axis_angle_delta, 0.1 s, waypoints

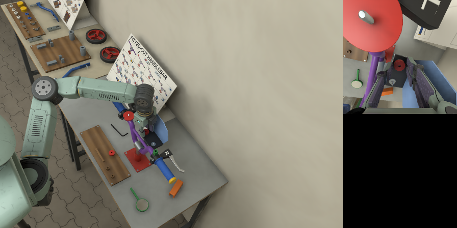R 722 62 164, 12 0 -99, 94 32 11, 34. Base. Camera 256 -554 1263, 44 45 -78, 82 -56 14

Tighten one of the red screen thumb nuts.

position: -0.1 0.0 0.1; rotation: 0.12 -0.07 -0.99 0.3
base: 0.0 0.0 0.0
